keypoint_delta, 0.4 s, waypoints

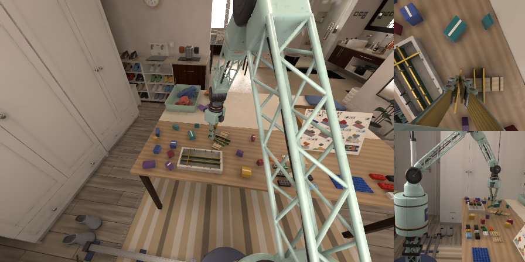R 114 691 698, 0 100 0, 67 0 74, 4. Base. Camera 783, 0 67 74, 100 0 0

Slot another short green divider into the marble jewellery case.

R422502438499499510504499487 B500500500
